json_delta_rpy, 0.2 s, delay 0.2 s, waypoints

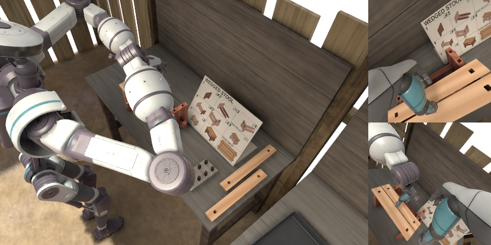R 487 -160 466, 0 0 -100, 93 36 0, 103, tips 21 -1 153, 29 122 155, 6 122 154. L 553 -11 223, -34 -1 -94, -94 -1 34, 55, tips 21 -20 153, 30 -96 155, 6 -95 154. Base. Camera 52 -949 1323, 37 48 -79, 79 -62 0

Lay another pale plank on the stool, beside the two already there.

{"right": {"position": {"x": 16.3, "y": -72.8, "z": -54.7}, "rotation": {"roll": 0.1, "pitch": 0.2, "yaw": -15.6}, "grip": 0.63, "thumb": {"thumb_x": -0.1, "thumb_y": 11.5, "thumb_z": 0.1}, "index": {"index_x": -0.1, "index_y": -16.7, "index_z": 0.0}, "middle": {"middle_x": 0.0, "middle_y": -17.4, "middle_z": -0.1}}, "left": {"position": {"x": 5.0, "y": -0.5, "z": 65.7}, "rotation": {"roll": 0.0, "pitch": -4.0, "yaw": -5.5}, "grip": 0.47, "thumb": {"thumb_x": 0.7, "thumb_y": -0.5, "thumb_z": 0.0}, "index": {"index_x": 0.0, "index_y": -0.6, "index_z": 0.0}, "middle": {"middle_x": 0.0, "middle_y": 0.2, "middle_z": -0.1}}, "base": {"forward": 0.3, "left": -0.7, "turn_left": 0.0}}
